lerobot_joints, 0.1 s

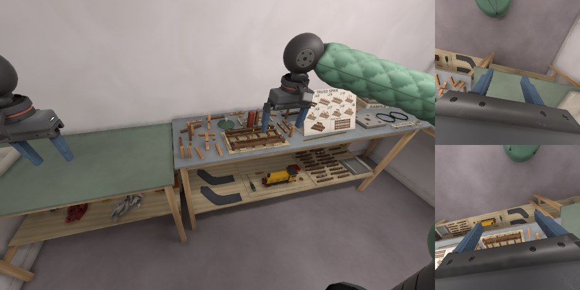R joints 84 70 -66 133 101 -104 64, 543 -321 1293, 0 0 -100, 0 100 0, 110. L joints 98 71 -81 133 103 -100 64, 540 319 1294, 0 0 -100, 0 100 0, 59. Torso joints 830. Base. Head -13 40. Camera 142 -17 1599, 75 -17 -64, -23 -97 0
{"right_j1.pos": 83.9, "right_j2.pos": 69.9, "right_j3.pos": -66.2, "right_j4.pos": 132.7, "right_j5.pos": 100.5, "right_j6.pos": -104.4, "right_j7.pos": 63.9, "right_grip.pos": 100, "left_j1.pos": 97.5, "left_j2.pos": 70.6, "left_j3.pos": -81.2, "left_j4.pos": 133.0, "left_j5.pos": 102.5, "left_j6.pos": -99.7, "left_j7.pos": 63.7, "left_grip.pos": 54, "t1.pos": 830.0, "forward.pos": 0.0, "left.pos": 0.0, "turn_left.pos": 0.0, "pan.pos": -13.0, "tilt.pos": 39.7}

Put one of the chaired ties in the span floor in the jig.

{"right_j1.pos": 83.9, "right_j2.pos": 69.9, "right_j3.pos": -66.2, "right_j4.pos": 132.8, "right_j5.pos": 100.5, "right_j6.pos": -104.4, "right_j7.pos": 63.9, "right_grip.pos": 100, "left_j1.pos": 97.5, "left_j2.pos": 70.7, "left_j3.pos": -81.2, "left_j4.pos": 133.1, "left_j5.pos": 102.5, "left_j6.pos": -99.7, "left_j7.pos": 63.7, "left_grip.pos": 54, "t1.pos": 830.0, "forward.pos": 22.7, "left.pos": -27.8, "turn_left.pos": 0.0, "pan.pos": -13.0, "tilt.pos": 39.7}
